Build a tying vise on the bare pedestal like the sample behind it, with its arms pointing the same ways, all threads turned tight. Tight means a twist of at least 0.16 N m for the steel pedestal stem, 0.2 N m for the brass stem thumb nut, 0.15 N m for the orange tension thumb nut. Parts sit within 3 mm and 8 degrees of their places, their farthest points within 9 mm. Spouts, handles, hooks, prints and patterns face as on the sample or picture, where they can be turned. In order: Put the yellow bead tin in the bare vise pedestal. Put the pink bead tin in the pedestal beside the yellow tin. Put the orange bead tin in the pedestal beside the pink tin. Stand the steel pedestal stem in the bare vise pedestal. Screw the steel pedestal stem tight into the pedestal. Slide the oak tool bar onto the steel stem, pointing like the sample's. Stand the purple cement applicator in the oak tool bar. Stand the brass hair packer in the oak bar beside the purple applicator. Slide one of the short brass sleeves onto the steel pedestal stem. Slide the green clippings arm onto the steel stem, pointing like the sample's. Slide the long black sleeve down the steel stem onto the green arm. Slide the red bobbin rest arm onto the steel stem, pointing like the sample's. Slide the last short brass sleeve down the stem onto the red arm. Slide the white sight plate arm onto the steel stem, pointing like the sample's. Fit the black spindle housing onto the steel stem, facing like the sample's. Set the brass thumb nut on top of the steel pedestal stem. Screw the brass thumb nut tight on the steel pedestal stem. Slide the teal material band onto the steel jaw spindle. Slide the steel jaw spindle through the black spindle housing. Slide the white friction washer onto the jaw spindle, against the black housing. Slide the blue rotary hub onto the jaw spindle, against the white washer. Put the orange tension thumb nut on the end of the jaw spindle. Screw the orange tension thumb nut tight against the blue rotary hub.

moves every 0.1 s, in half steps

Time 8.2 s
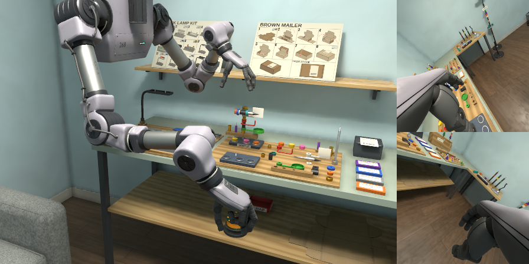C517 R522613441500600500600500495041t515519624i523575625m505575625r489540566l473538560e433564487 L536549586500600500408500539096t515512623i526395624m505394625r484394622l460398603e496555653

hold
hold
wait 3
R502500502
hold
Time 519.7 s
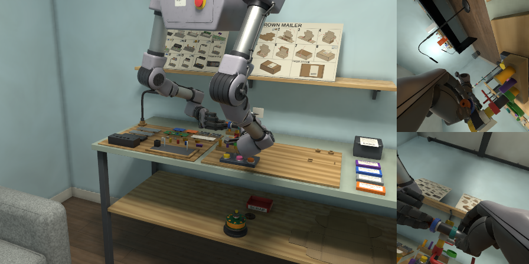C517 R548596603502544590521412542013t515533624i522561625m505560625r488542556l472540551e521536503 L529597614593501464536491593016t514470625i522440625m505439625r488457556l472459550e451544603

hold
hold
L502500500528500490500
L502500500558500476500
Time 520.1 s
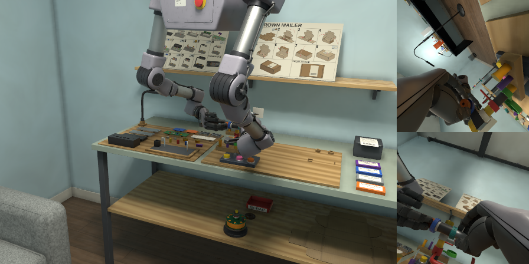C517 R548596603502544590521412542013t515533624i522561625m505560625r488542556l472540551e521536503 L529597613593501464535477591016t514470625i522440625m505439625r488457556l472459550e450544602

L502500500582500465500
L500500502595500459500
L500500502601500456500
L502498502601500458500t502487497
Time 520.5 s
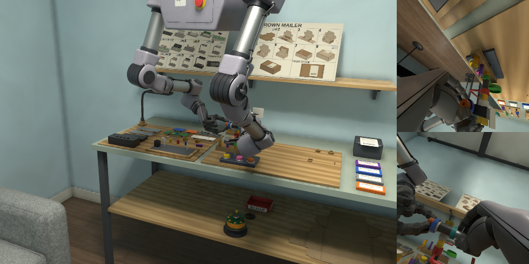C517 R548596603502544590521412542012t514533624i522561625m505560625r488542556l472540551e521536503 L529597614593498463520418554016t514470625i522440625m505439625r488457556l472459550e443540588

L502498502603500456500
Rt501512496i500495499r500501499l500501500 L500498500603500456500
L500498500601498458500
Rt501512497 L500498500601498456500
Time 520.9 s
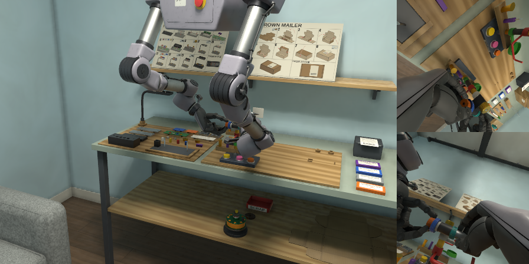C517 R548596603502544590521412542012t515533624i522561625m505560625r488543556l472540551e521536503 L529596614592497461490402483016t515470625i522440625m505439625r488457556l472459550e440533570

Rt501511497 L500498500593498461500
L500500500582498465500
L500500498573500468500
L498500498569500470500
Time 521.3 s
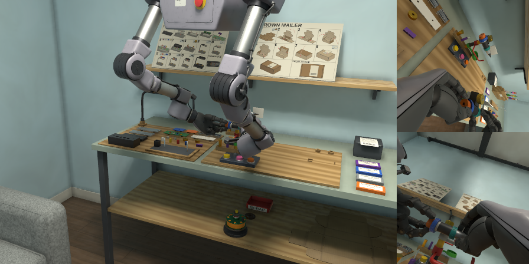C517 R548596603502544590521412542012t515533624i522561625m505560625r488543556l472541551e521536503 L529596614591498459468433433016t515470625i522440625m505439625r488457556l472459550e436530567

L498500498565500473500
L500500498565500473500
L500500500567502473500
Rt501512496 L500498500567502471500
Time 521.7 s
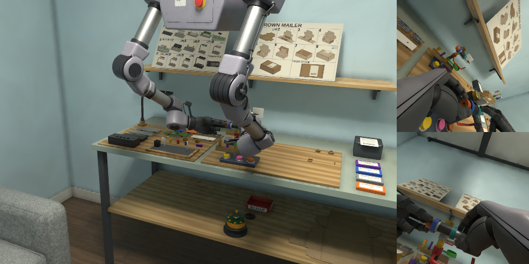C517 R548596603502544590521412542012t514533624i522561625m505560625r488543556l472541551e521536503 L529596613591500458459477412016t516470625i522440625m505439625r488457556l472459550e433532576

Rt502514496i500494499m500492497 L500498500569502470500
Rt501512496i500495499m500493497 L500498500567500471500
Rt501511497 L500498500556500476500t499487496m500505498
Rt501513496i500494498m500492497 L500500500533500484500
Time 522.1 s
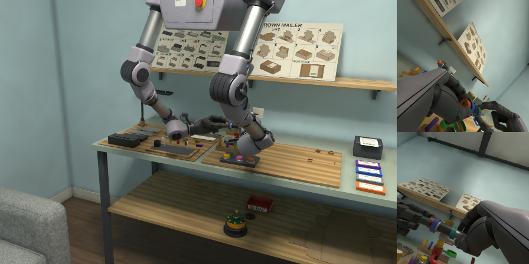C517 R548596603502544590521412542012t515533624i522561626m505560625r488543556l472541551e521536503 L529596613591501459460523411016t515470625i522440625m505439625r488457556l472459550e438538584

Rt501511497i500495498m500493497 L500500500
Rt501512496
Rt501511497
hold
Li500506498
Rt501512496 Lt500494498i500503499m500502499
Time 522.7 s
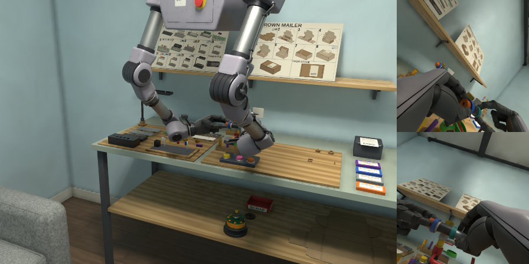C517 R548596603502544590521412542012t515533624i522561625m505560625r488543556l472541551e521536503 L529596613591500459460525412016t515470625i522440625m505439625r488457556l472459550e439538586

Rt501514495i500494498m500492496 L498500502500502500500t500501500i500499500m500501500
Rt501511497i500495499m500493497 L498500502483502508500m500499500
L498500502457502520500
L498500500437500527500t500500499i500499500m500499500
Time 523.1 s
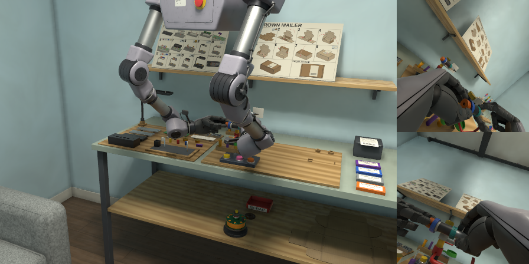C517 R548596603502544590521412542012t515533624i522561625m505560625r488543556l472541551e521536503 L529596613590500457457503410019t514472625i522438625m505437625r488457556l472459550e436537583

L500500502433500529500t500501500i500498500m500498500
L502500500433500529500t500505500i501494500m500495500r500500501l500500501
L500500502435498527500t500504500i501494500m500495500r500502505l500501504
L500500502435498527500t500502500r500501505l501503505
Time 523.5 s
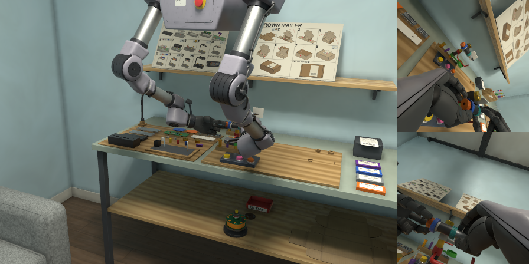C517 R548596603502544590521412542012t515533624i522561625m505560625r488543556l472541551e521536503 L529596614591498458462454420029t514476625i522432625m505432625r488458559l472460553e432532574

L500500502435500527500i500499500r500501505l501502506
L502502502433500531500r500501505
L499502504428500534500t501499500r500501504l500500503
L500502502422500537500r500501503l500500502
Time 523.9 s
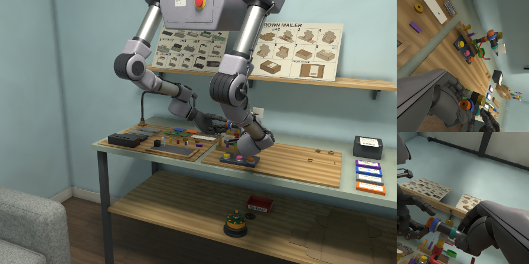C517 R548596603502544590521412542012t515533624i522561625m505560625r488543556l472541551e521536503 L529596614591497459476414454028t515475625i522432625m505432625r489459565l473462558e436530567

L500504502411500540500
L502504500403500543500
L500504500401500544500
L498504500396502548500
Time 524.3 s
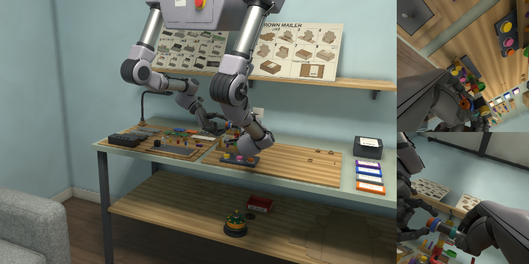C517 R548596603502544590521412542012t515533624i522561625m505560625r488543556l472541551e521536503 L529596614592497462505402520028t515475625i522432625m505432625r489460566l473462559e440535575

L498504500398502546500
L498502500396502546500
L498500498396504546500
L498500500399504544500
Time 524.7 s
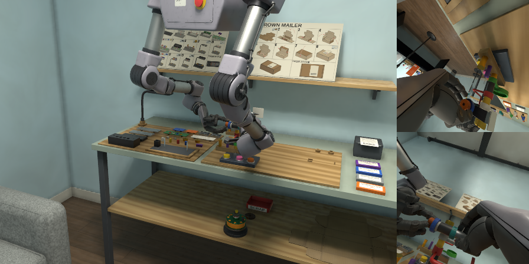C517 R548596603502544590521412542012t515533624i522561625m505560625r488543556l472541551e521536503 L529597614593500462532447579028t515475625i522432625m505432625r489460566l473462559e445542593

L498498500414502538500
L498498500429502530500
L500500500457502518500
L502500500483502506500
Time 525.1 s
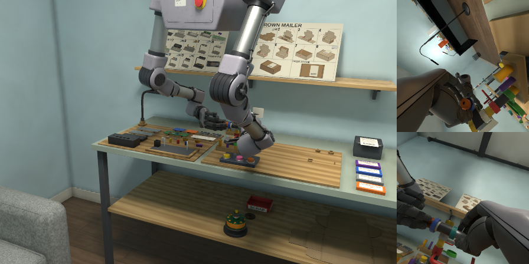C517 R548596603502544590521412542012t515533624i522561625m505560625r488543556l472541551e521536503 L529597614592501461539491592028t515475625i522432625m505432625r489460566l473462559e452544604

hold
L500500500500500500500
Lt500498500i500501500m500501500
L500500500t500494500i500505500m500505500
L502500500
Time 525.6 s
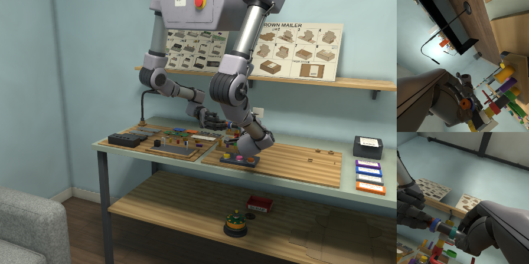C517 R548596603502544590521412542012t515533624i522561625m505560625r488543556l472541551e521536503 L529597614592501461539491592024t515473625i522433625m505433625r489460566l473462559e452544605

Lt500494500i499506500m500505500
Lt500494500i499506500m500501500
Lt500498500i500501500
Lt500494498i500502499m500503499
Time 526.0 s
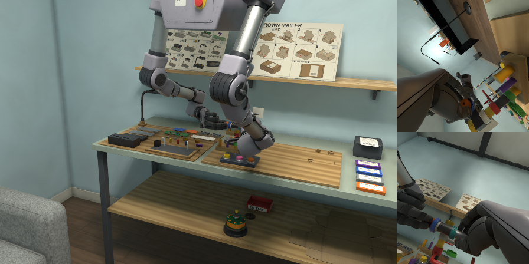C517 R548596603502544590521412542012t515533624i522561625m505560625r488543556l472541551e521536503 L529597614592501461539491592018t515469625i522437626m505436626r489460566l473462559e452544605

Lt501490496i500504498m500505498r500500497l500500498
L502498500502500498500t501489496i500506498m500506498
L500498500523500491500t501489497m500507498r500500497l500500497
L500500500552500479500r500500497
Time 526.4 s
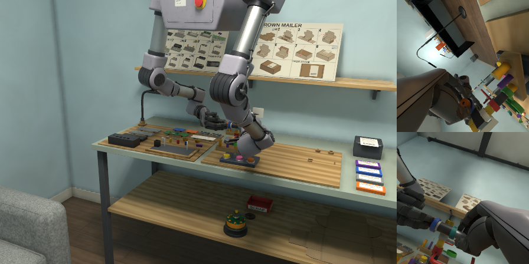C517 R548596603502544590521412542013t515533624i522561625m505560625r488543556l472541551e521536503 L529596614592501461538479590016t516468624i522438625m505437625r489460562l473462556e451544603

L500500500575500468500i499506498m500506498l500500498
L502500500591500461500t500488497r500500497l500500498
L500498500601500458500i499507498r500499497l500500498
Rt501512496i500494498 L500498500603500456500l500499498
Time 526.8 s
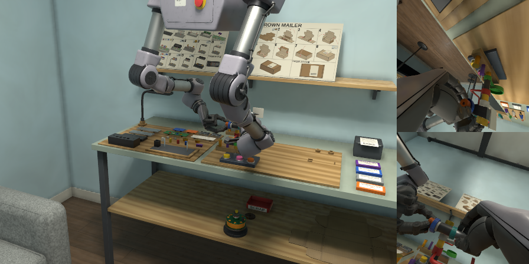C517 R548596603502544590521412542012t515533624i522561625m505560625r488543556l472541551e521536503 L529596614592501461524420555016t516468625i522438625m505437625r488459558l473462554e445541589

Ri500495498 L500498500603500456500r500499498l500499498
L500498498603500456500
Rt501511497 L500498498605498457500i500506498r500499498l500499498
L500500498603498456500
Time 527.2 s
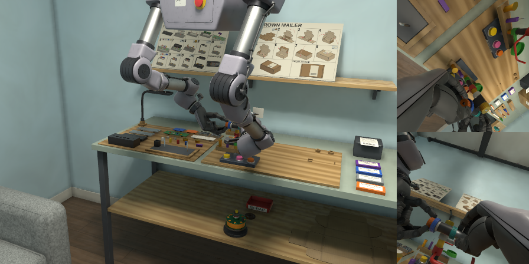C517 R548596603502544590521412542012t515533624i522561625m505560625r488543556l472541551e521536503 L529596614592501461494401484016t516468625i522438625m505437625r488458556l472461552e441534569

L500500498595498461500
Rt501512496 L500500498584498464500
Rm500494498 L501502496578500467500
Rt501513496i500494498m500493497 L498502498569500472500
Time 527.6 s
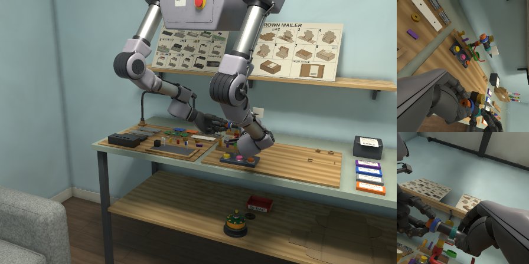C517 R548596603502544590521412542012t514533624i522561625m505560625r488543556l472541551e521536503 L529596613592501461472432432016t516468625i522438625m505437625r488458556l472460551e437529564

Rt501514496m500492497 L500502498562500475500
Ri500493498 L500502498558500476500
L500502498560500474500
Rt502516495m500491496 L500502498562502475500
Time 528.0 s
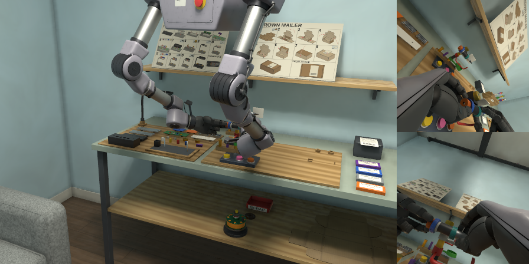C517 R548596603502544590521412542012t514533624i522561625m505560625r488543556l472541551e521536503 L529596613592501461463472411016t516468625i522438625m505438625r488458556l472460551e432531573

Ri500492498 L500502500565502473500
L500500502563500473500
L500500500561500472500
L500500500548500479500
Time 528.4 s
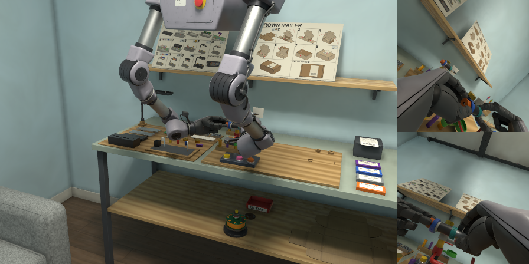C517 R548596603502544590521412542012t514533624i522561625m505560625r488543556l472541551e521536503 L529596613593501462463519409016t516468625i522438625m505438625r488458556l472460551e437537582

hold
L500500500507502497500
hold
Lt498487496r500499500l500499500
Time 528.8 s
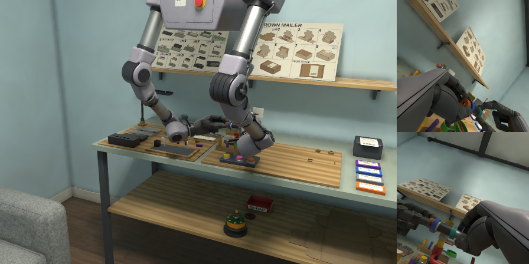C517 R548596603502544590521412542012t515533624i522561625m505560625r488543556l472541551e521536503 L529596613593501462463525411016t516468625i522438625m505438625r488458556l472460551e439538585

Lt499494498i500503499m500503499
L500500502t501500500i500500501m500501500r500501500l500501500
L498500502485502506500t500501500i500499500m500499500r500501500l500501500
L498500500459502516500
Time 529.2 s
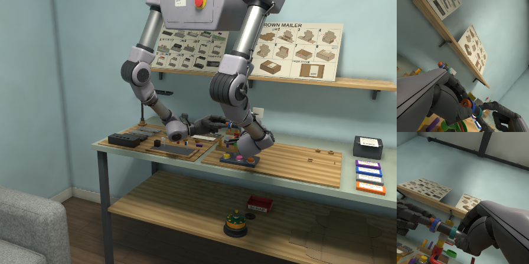C517 R548596603502544590521412542012t515533624i522561625m505560625r488543556l472541551e521536503 L529596614592501461462517409019t517471625i522437626m505437626r488458556l472461551e438538584

L500500498440500524500t499500500i500499500m500498500
Rt501514496i500493498 L500500498435500527500i500498500
Rt501512496i500494498m500492497 L500500500439500528500t500505500i501495500m500495500
Rt501510497m500493497 L500498502442498526500i501494500m500496500r500501505l500501504
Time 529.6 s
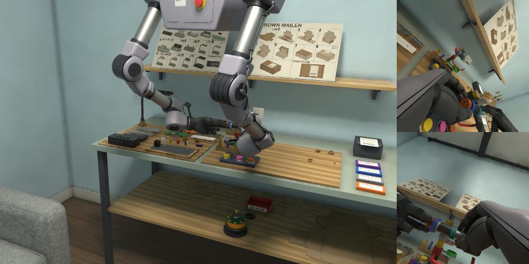C517 R548596603502544590521412542012t515533624i522561625m505560625r488543556l472541551e521536503 L528596613592501460463469412025t516473625i522433625m505433626r488458556l472461551e432532575

L502498502440498526500t500503500i500497500r500502507
Ri500495498 L502498502440498526500r500501508l500501505
L502500502442498526500l500501505
L500502500435498527500r500500503
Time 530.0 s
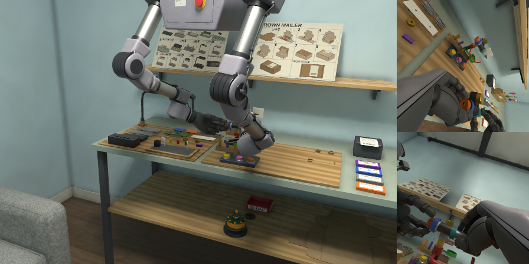C517 R548596603502544590521412543012t515533624i522561625m505560625r488543556l472541551e521536503 L529596614592500461472430434029t516475625i522431626m505432626r489460565l473462558e435529565

L500502502427498532500
L500502502418498537500l500500501
L500502502407500539500r500500501
L500504502401500542500
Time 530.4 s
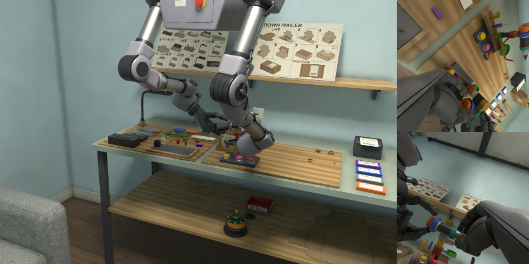C517 R548596603502544590521412543012t515533624i522561625m505560625r488543556l472541551e521536503 L529596614592500462495401488029t516475625i522431626m505432626r489460566l473462559e440531566

L500504502397500544500
L500504500397500544500
L498502500397502544500
L498502502395502543500
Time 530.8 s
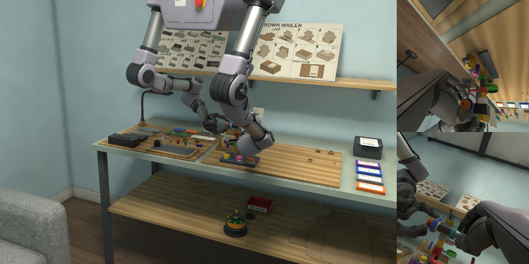C517 R548596603502544590521412542012t515533624i522561625m505560625r488543556l472541551e521536503 L529596614593501462524421557029t516475625i522431626m505432626r489460566l473462559e443539584

L498502500397502542500
L498502500399500540500
L500500502416500534500
L498500502436502525500
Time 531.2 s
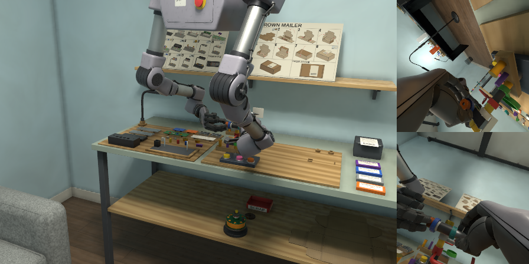C517 R548596603502544590521412543012t515533624i522561625m505560625r488543556l472541551e521536503 L529597614593501462537480591029t516475625i522431626m505432626r489460566l473462559e449544601

L500498502466502513500
L500500500487500504500
hold
L500500500
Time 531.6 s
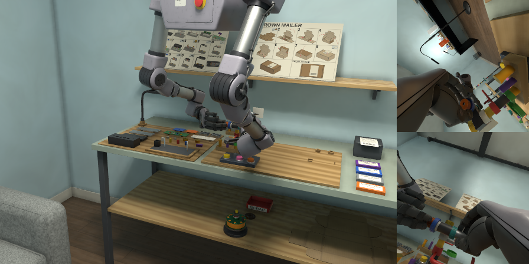C517 R548596603502544590521412543012t515533624i522561625m505560625r488543556l472541551e521536503 L529597614592501462538491592029t516475625i522431626m505432626r489460566l473462559e452544604

Lt499496500i500503500m500503500
L502498500t499493500i499506500m500506500
L502498498500502500500
L502500498t500493500i499506500m500506500
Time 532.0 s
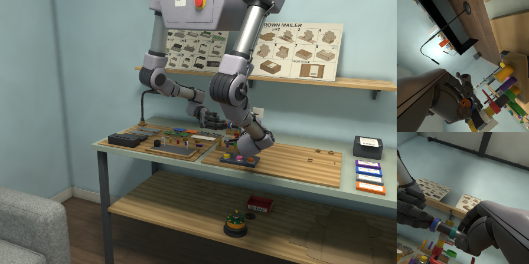C517 R548596603502544590521412543012t515533624i522561625m505560625r488543556l472541551e521536503 L529596614592501461539491592019t515470625i522436626m505436626r489460566l473462559e452544604

Lt500498499i499506499m500501499
Lt500495498i500502499m500503498
Lt501490497i500503499m500504498r500500498l500500499
Lt501486496i500504498m500506498r500500497l500500497
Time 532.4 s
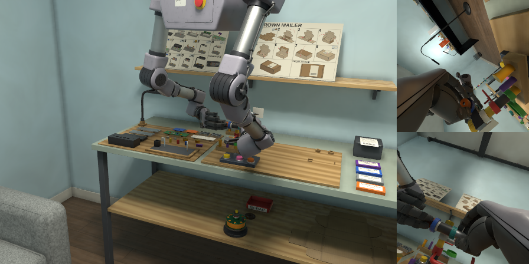C517 R548596603502544590521412542012t515533624i522561625m505560625r488543556l472541551e521536503 L529596614592501461539491592017t515469625i522437626m505437625r489460565l473462559e452544604

L500500500507500497500t501489498i500504499m500505499r500500497
L500500500530500486500m500505498r500500497l500500498
L500500500558500476500i500505499r500500497l500500498
L500500500582500465500t501491497r500500497l500500498
